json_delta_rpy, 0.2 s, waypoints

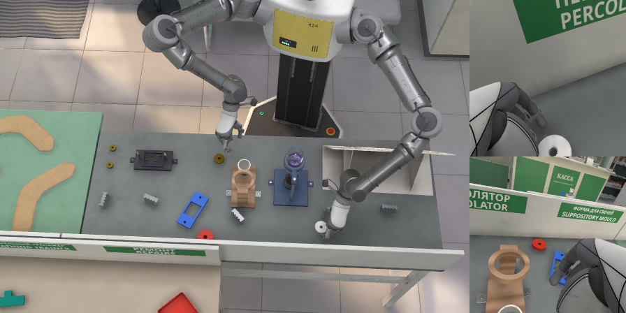R 518 -135 997, 10 30 -95, 95 -31 0, 34, tips 14 16 125, 16 85 126, 7 47 80, -11 43 71. L 672 265 823, 9 -34 -94, -97 -26 1, 38, tips 13 -14 128, 17 -88 129, 7 -47 80, -11 -43 71. Base. Camera 1432 208 2812, -42 -16 -89, -31 95 -2

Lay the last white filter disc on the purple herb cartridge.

{"right": {"position": {"x": -0.3, "y": 0.1, "z": 0.0}, "thumb": {"thumb_x": -0.2, "thumb_y": 0.0, "thumb_z": -0.1}, "index": {"index_x": -0.1, "index_y": 0.0, "index_z": -0.1}, "middle": {"middle_x": 0.0, "middle_y": 0.0, "middle_z": 0.1}, "ring": {"ring_x": 0.0, "ring_y": 0.1, "ring_z": -0.6}}, "left": {"position": {"x": 1.1, "y": -4.4, "z": -12.2}, "rotation": {"roll": 0.0, "pitch": -0.2, "yaw": 0.0}, "grip": 0.34, "thumb": {"thumb_x": 1.0, "thumb_y": -2.0, "thumb_z": -2.0}, "index": {"index_x": 0.0, "index_y": 2.0, "index_z": -2.0}, "middle": {"middle_x": 0.0, "middle_y": 0.0, "middle_z": -0.7}, "ring": {"ring_x": 0.0, "ring_y": 0.1, "ring_z": -0.6}}}
